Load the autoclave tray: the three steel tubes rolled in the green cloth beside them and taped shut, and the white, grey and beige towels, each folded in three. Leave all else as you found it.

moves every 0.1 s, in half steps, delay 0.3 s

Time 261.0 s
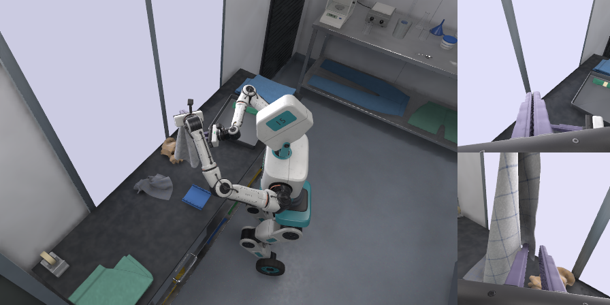C551 R456843547405529504504500600021e541814616 L451783542471553580594499534003e501797440

hold
hold
hold
hold
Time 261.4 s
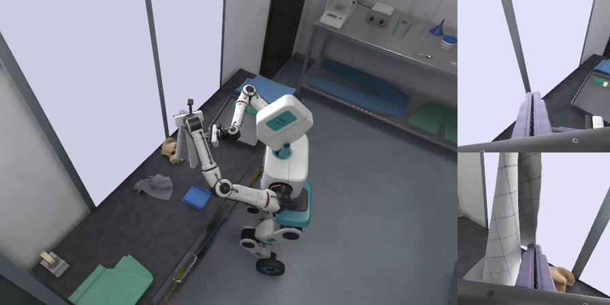C551 R456843547405529504504500600002e541814616 L451784541471553580594499534003e501797440

hold
hold
hold
hold
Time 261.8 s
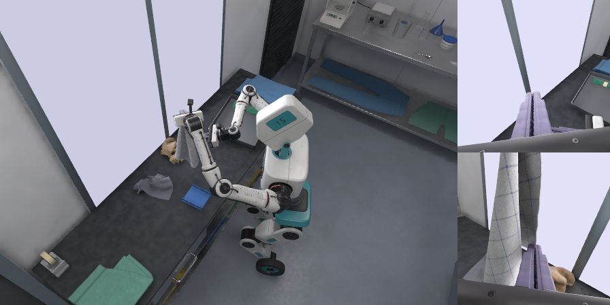C551 R456843547405529504505500600002e541814616 L451783541471553580594499534003e501797440

hold
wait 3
R501498508504496499500 L502500500498502502500
R503494517507490497500 L504500501497504504500
R506492523507488495500 L506500501497506506500
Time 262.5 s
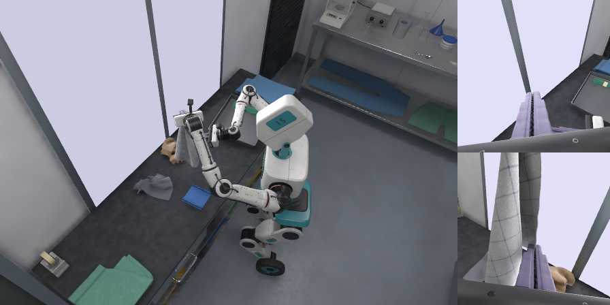C551 R456843547405529504505500600002e541814616 L451783541471553580594499534003e501797440

R508490524509488495500 L508500499497508506500
R508490526509486493500 L511500496495508505500
R509490528512484492500 L513502496495508505500
R513488529512484492500 L514502498495508507500
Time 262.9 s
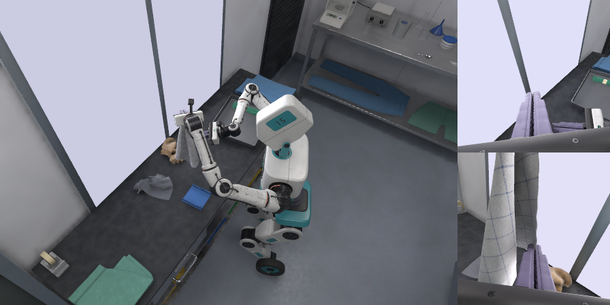C551 R456842551405531500499496600002e547814620 L452784542472554580595502531003e501797440

R516486527512484492500e556490528 L517504497495508507500
R518486527514482492500e557488524 L519502495493510507500
R519484530514482492500e555492520 L521504494493510507500
R522482528514482492500e555496520 L525504494493512507500
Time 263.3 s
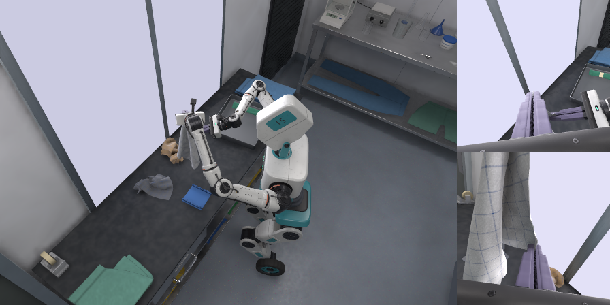C551 R458839557407536493487488598002e558813627 L455784541475555579596507525003e501797440

R524480528514480490500 L528504493495512507500
R526480527516480491500 L530504493495512507500
R528480525516478491500 L532508493492512509500
R530478525516478491500 L534508492492512509500
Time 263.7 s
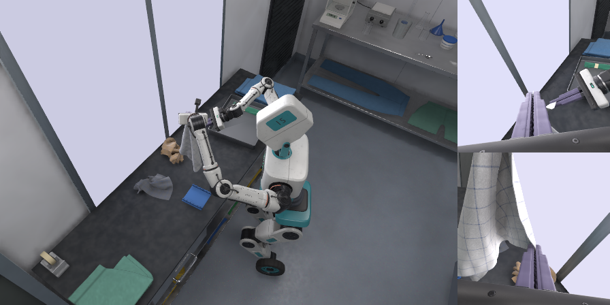C551 R462836563411542484473479594002e570811632 L459785540478558578598514517003e502797439

R532478524516478491500 L536508492493512507500
R533478520516478491500 L538508490493512507500
R533476520516478491500 L538510490492512509500
R535476518516478491500 L540510489492512509500
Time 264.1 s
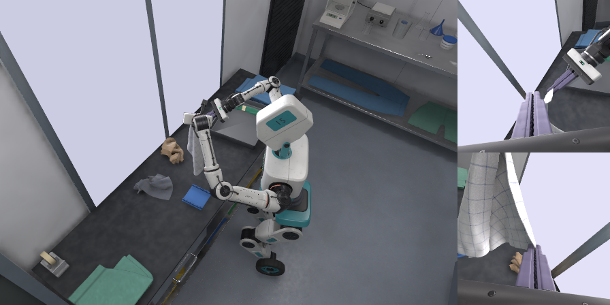C551 R468831569417551476457471586002e579811635 L466786538481560577598521508003e501797437

R537476519516478489500 L542510489492512509500e503498482
R538476517518478489500 L544510489492512509500e505494483
R538476513518478491500 L544512489492514509500
R539476511516478491500 L544514489493514507500
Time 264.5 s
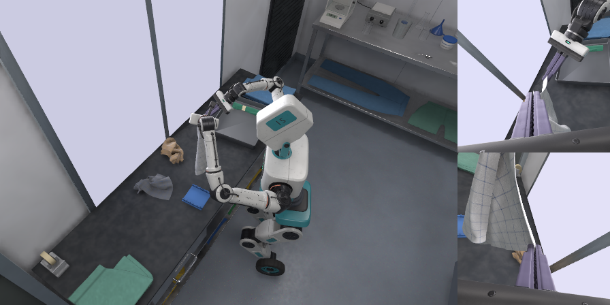C551 R476826573425559469442465574002e584812635 L475788536484564575596527498003e501798434

R539476511514478490500 L544514489493512507500
R539476509514478490500 L545512487493512507500
R541474507516480491500e499478494 L545512487493512507500
R540476505516482491500 L543514487495510507500
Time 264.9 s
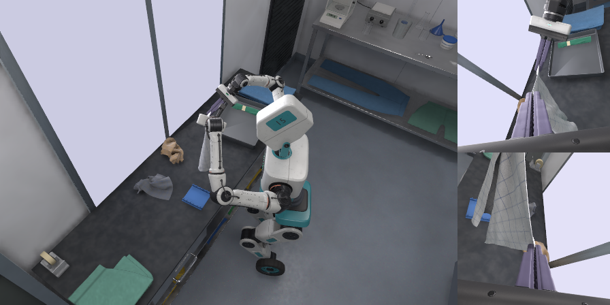C551 R484820577435568466429461558002e584810635 L485791534486566573594533488003e502797431

R538478504514482492500 L545514487495510507500
R536478504514482492500 L542514489493510507500
R536480504514482492500 L540512491493510507500
R535480500512484492500 L540512489495510507500
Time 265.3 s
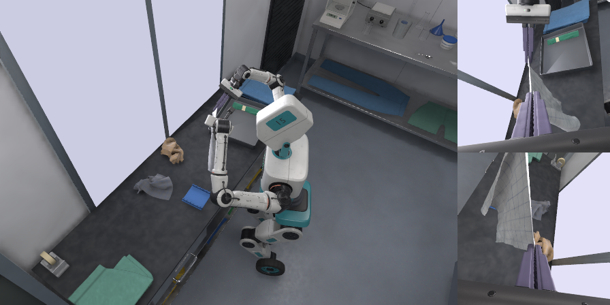C551 R493815578445576465418460542002e584806634 L495793532488569571590537479003e502798428

R533480499512486492500 L539512488495508505500
R531482497511486494500 L534512490495508505500e505492493
R529484497509486495500 L532510491495508505500
R525486498509488495500 L530510491495508503500
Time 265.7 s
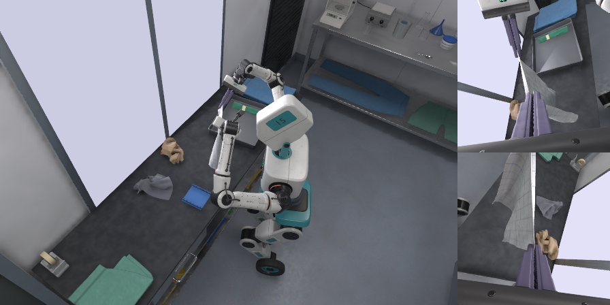C551 R501810579454582466412462527002e582802632 L504796530489572569586541470003e503797427

R520488499507490495500 L526508492495506503500
R513492498505494497500 L515506494
hold
hold
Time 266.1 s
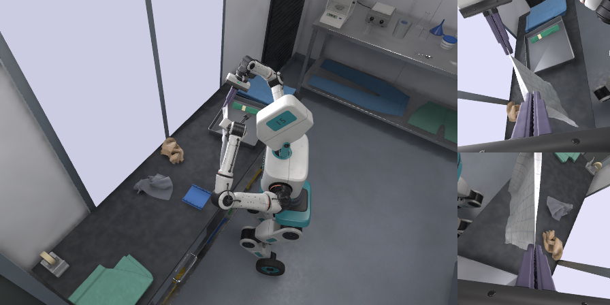C551 R507807579461586468408464515002e581799631 L511799528491573567583543464003e503796426

R500500502
hold
hold
hold
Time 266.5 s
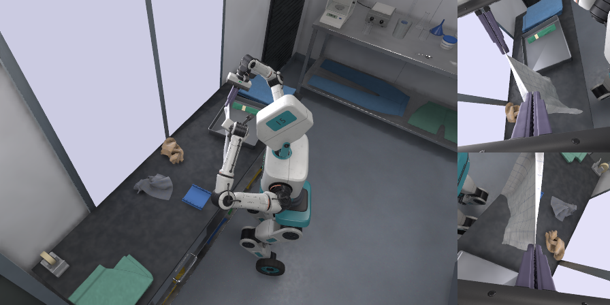C551 R509806578463587469407465512002e580798630 L513799528491574567582543463003e504796426

hold
hold
hold
hold
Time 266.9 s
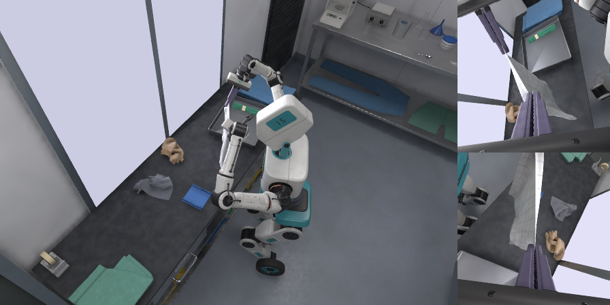C551 R509806578463587469407465512002e580798630 L513799528491574567582543463003e503796426

hold
hold
hold
hold
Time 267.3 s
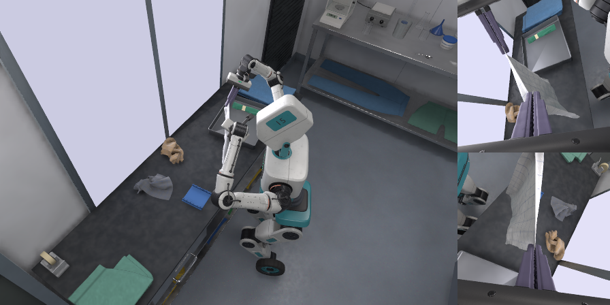C551 R509806578463587469407465512002e580798630 L513799528491574567582543463003e503796426

hold
hold
hold
hold
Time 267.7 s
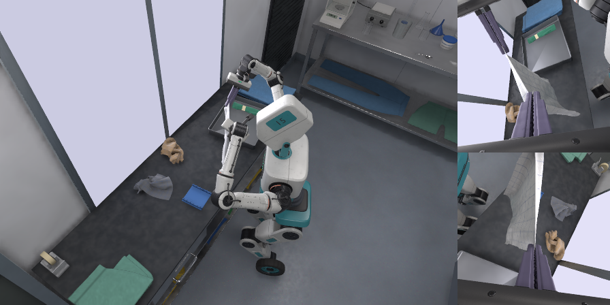C551 R509806578463587469407465512002e580798630 L513799528491574567582543463003e503796426

hold
hold
hold
hold
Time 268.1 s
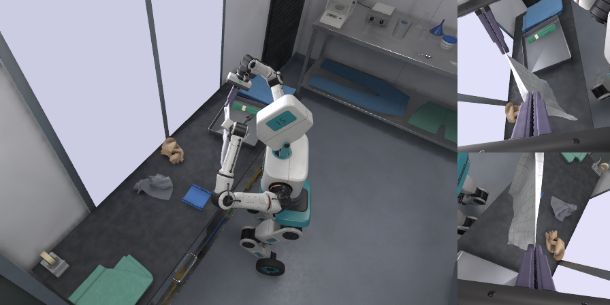C551 R509806578463587469407465512002e580798630 L513799528491574567582543463003e503796426

hold
hold
hold
hold
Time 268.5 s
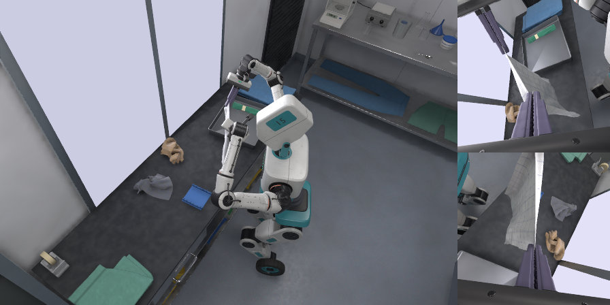C551 R509806578463587469407465512002e580798630 L513799528491574567582543463003e503796426

hold
hold
hold
hold
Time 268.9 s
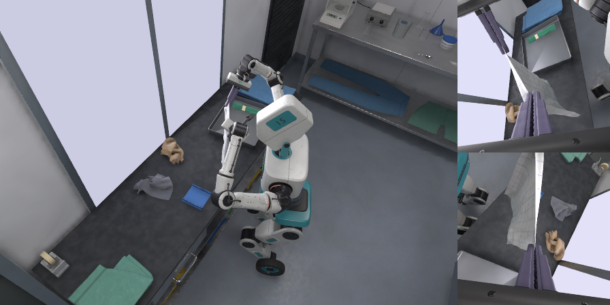C551 R509806578463587469407465512002e580798630 L513799528491574567582543463003e503796426

hold
hold
hold
hold
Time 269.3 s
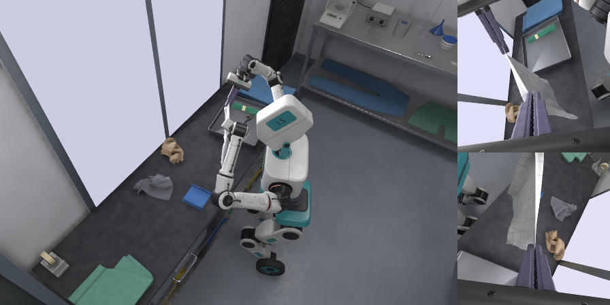C551 R509806578463587469407465512002e580798630 L513799528491574567582543463003e503796426

hold
hold
hold
hold
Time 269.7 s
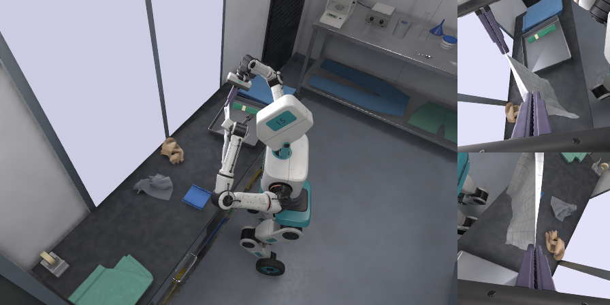C551 R509806578463587469407465512002e580798630 L513799528491574567582543463003e503796426

hold
hold
hold
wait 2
B500500502
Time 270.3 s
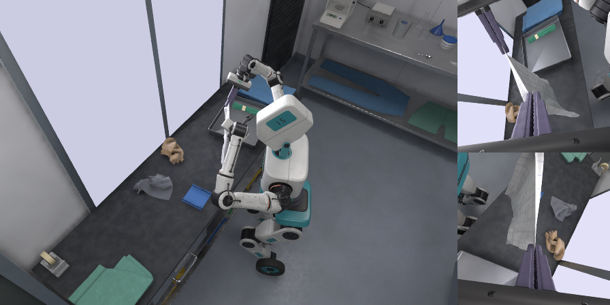C551 R509806578463587469407465512002e580798630 L513799528491574567582543463003e503796426

B499500508
B498500518
B497500528
B496500538
R498500500 B495500547
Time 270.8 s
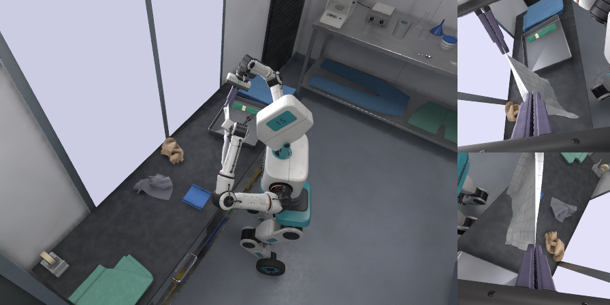C551 R508806577463587468407465510002e579798630 L513799526490574566583543464003e504796425

B494500555
R500500498 L499500496 B493499562
B492499568
B492499573
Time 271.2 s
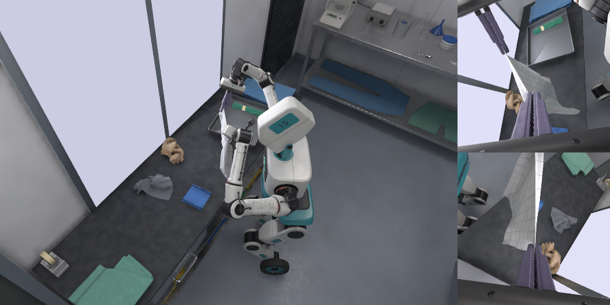C551 R501806565467587464406465499002e566798627 L512799516482574565586543475003e515796415

B492500576
B492500578
B491499580
B491499580
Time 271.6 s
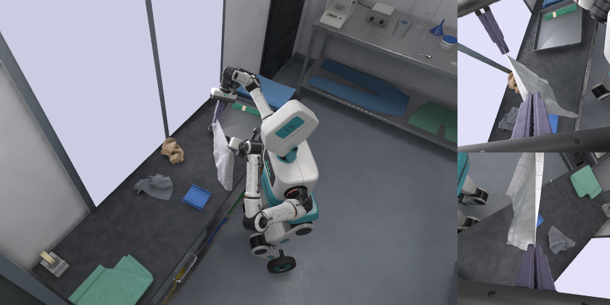C551 R492806544476587458409465479002e544798619 L514799497469574559590543493003e537796400

B491499578
B492500574
B493500570
B493500565
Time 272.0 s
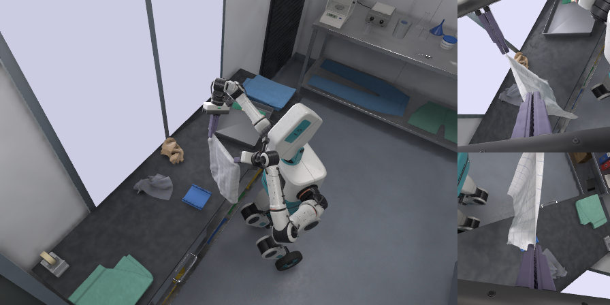C551 R488806517487587453417465458002e521798602 L520799477455574550589544515003e566796389

B493499559
B494499552
B496500543
L500500500 B497500534
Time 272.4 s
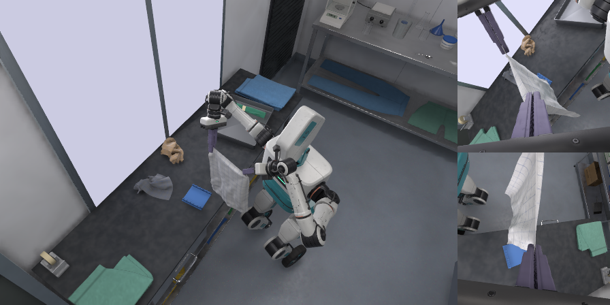C551 R490806494497587451427465441002e504798584 L530800462446574540584543533003e594796385

L500500500 B497500525
B498500515
R499500504 L500500502 B497500505
B488500500
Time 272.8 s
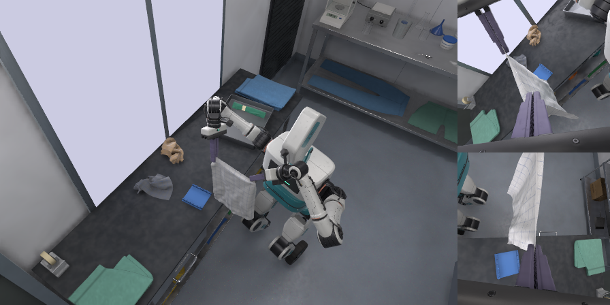C551 R493806482502587451434465433002e495798570 L536799454442574533579543543003e611796385

B473500499
R503496505 B459500500
B454500500
R500498502500500500500 B459500500
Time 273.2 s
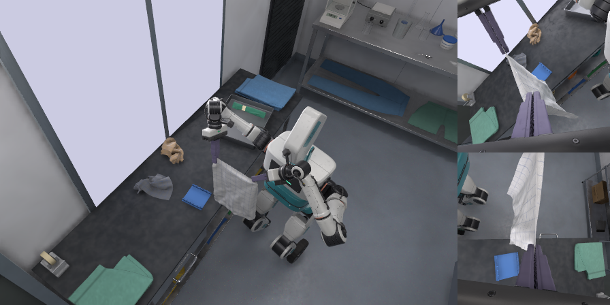C551 R496806482504587452436465432002e495798569 L539800455441574532579543545003e616796387

L498500498 B472500500
hold
B499500496
B501500489
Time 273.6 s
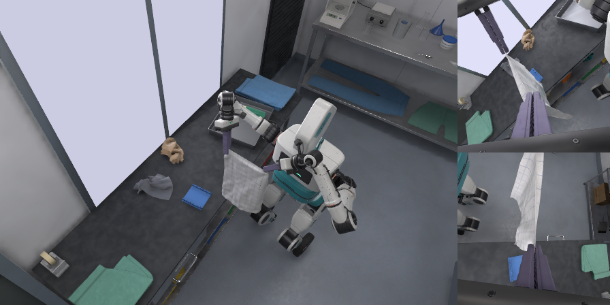C551 R510805495503587451436464432002e508798582 L553799469441574531578544544003e629796400

B499500481
B498500474
R500500502 B496500467
R500500502 B495500460
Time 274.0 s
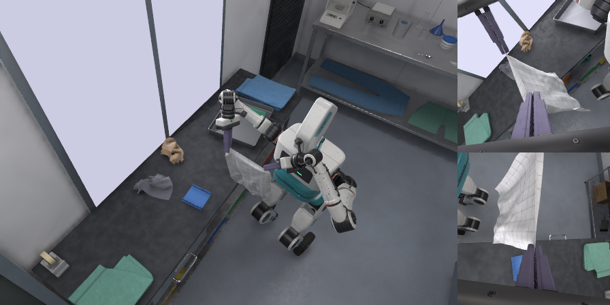C551 R510806498503587452434465433002e511798585 L553800471442574533579543543003e629796402

B495500454
L500500502 B494500448
B493501442
R500500502 B493501436
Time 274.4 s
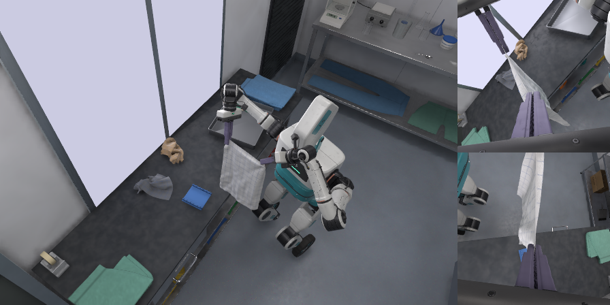C551 R510806512498587451428465441002e519798597 L549799480445574539583543534003e619796403

L502498500 B493500432
B493500428
R500500502 B492501425
B491501422
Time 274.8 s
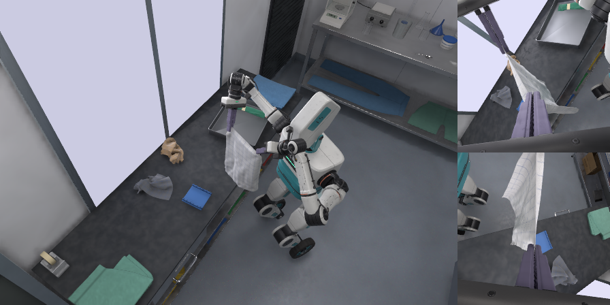C551 R513805535489587452418465455002e537798616 L546799496453574548588543518003e601796408

B491501419
B492500418
B492500417
B491501417
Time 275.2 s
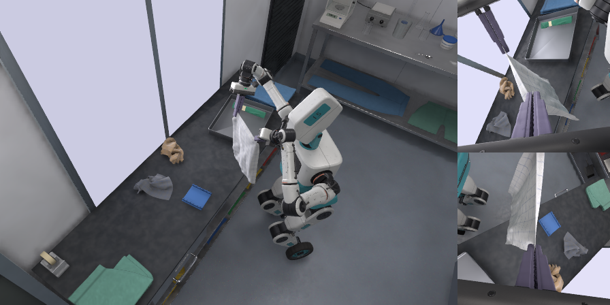C551 R523805563478587456410465475002e564798636 L546799517466574558590543498003e579796418

B491501417
B491501419
B492501421
L500500500500502500500 B492500423
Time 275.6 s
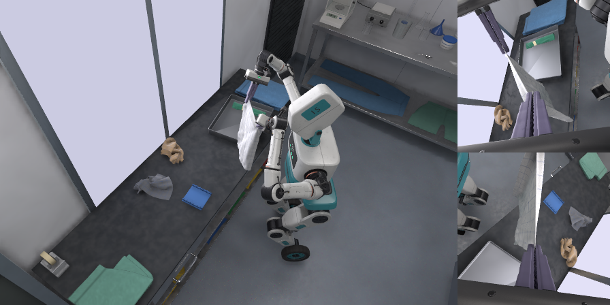C551 R540806590468587463406465498002e598798650 L551799540482574564587543475003e558796435

B492500426
B492500430
L500500498 B493501434
B494501439
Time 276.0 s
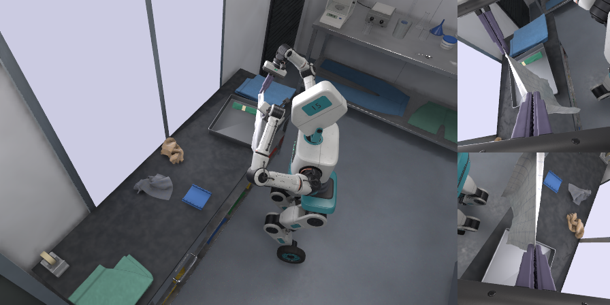C551 R562806610460587472409465521002e634798655 L561799559498574567578543454003e543796456

B494500445
B495500451
R500500500 B495500457
L498500498 B496500463
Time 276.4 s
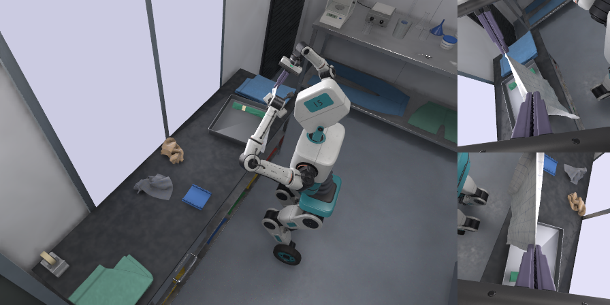C551 R584805623455587480415465538002e664798652 L572799573511574566567543440003e534796476

B497500471
B498500478
R498500500 L498500498500498500500 B498500485
R498500500 L498500498 B499500492
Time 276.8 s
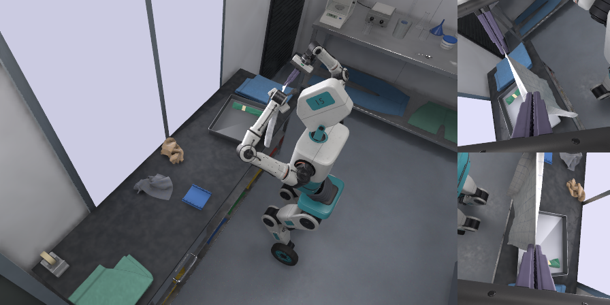C551 R599805628453587486420465549002e683798647 L581799580519574564559543432003e531796490

B505500498
B517500500
B532500500
B546500500
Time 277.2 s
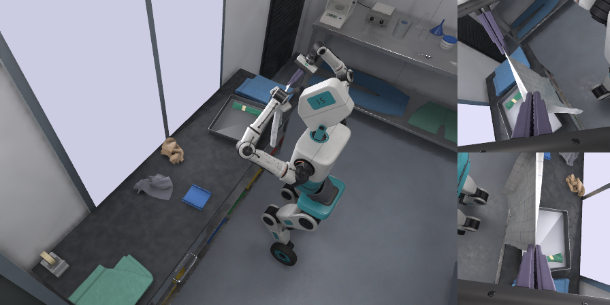C551 R603805629453587488422465552002e689798644 L584799582521574564557544430003e530796495

B553500500
B554500500
B550500500
B540500500
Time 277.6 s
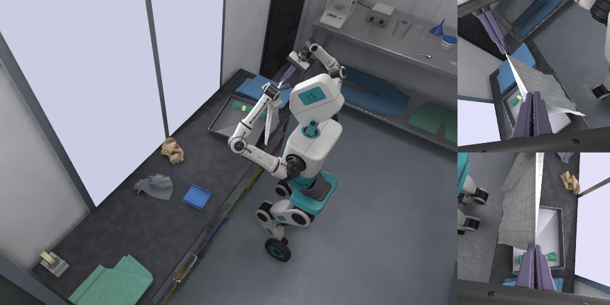C551 R590805638453587488422465552002e679798652 L571799591521574564557544431003e520796502

B525500500
hold
hold
hold
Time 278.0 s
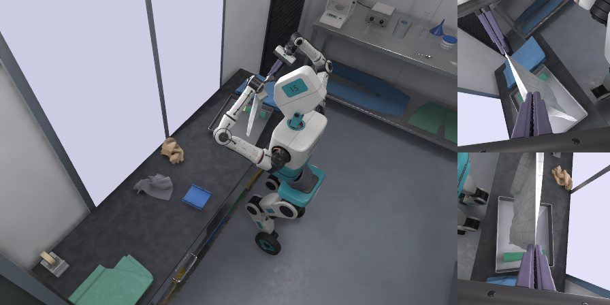C551 R574806651453587488422465552002e662798665 L554800603522574564557543430003e503796515

hold
hold
hold
hold
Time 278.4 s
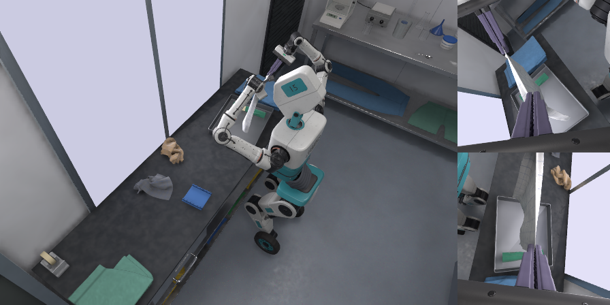C551 R574805651453587488422465551002e660798666 L555799603521574564557544431003e501796516

L500500500
hold
hold
hold
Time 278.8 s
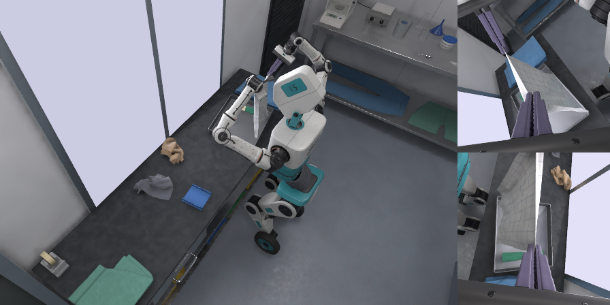C551 R574806651453587488422465552002e660798666 L555799603521574564557543431003e501796516

hold
hold
hold
hold
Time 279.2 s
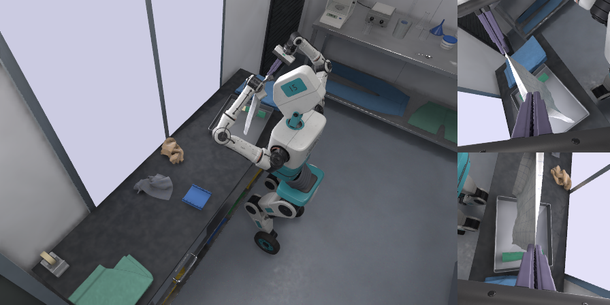C551 R574806651453587488422465552002e660798666 L555799603521574564557543431003e501796516

hold
hold
hold
hold
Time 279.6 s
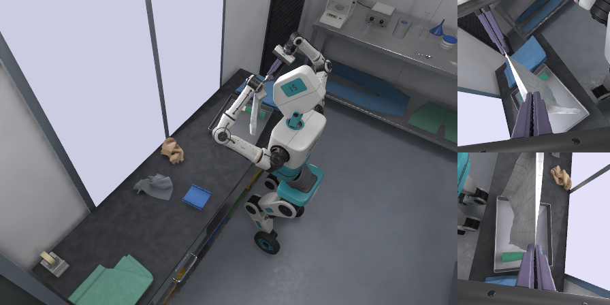C551 R574806651453587488422465552002e660798666 L555799603521574564557543431003e501796516

hold
hold
hold
hold
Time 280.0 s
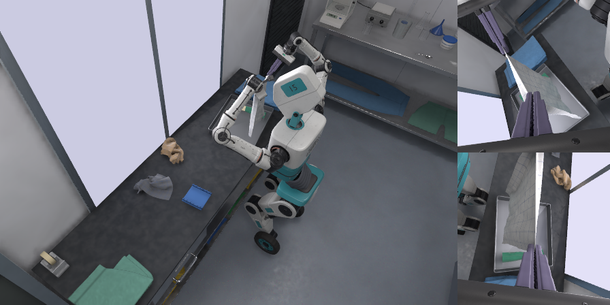C551 R574806651453587488422465552002e660798666 L555799603521574564557543431003e501796516

hold
hold
hold
hold
